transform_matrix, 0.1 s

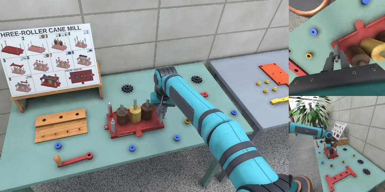R 541 -200 99, 0 0 -100, 64 77 0, 19. Camera 127 289 869, 51 -47 -72, -65 -76 4
matrix: -0.766 0.643 0.000 0.541 0.643 0.766 -0.002 -0.200 -0.001 -0.001 -1.000 0.099; gripper: 0.019

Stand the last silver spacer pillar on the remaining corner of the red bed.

matrix: -0.766 0.643 0.000 0.541 0.643 0.766 -0.001 -0.200 -0.001 -0.001 -1.000 0.099; gripper: 0.031
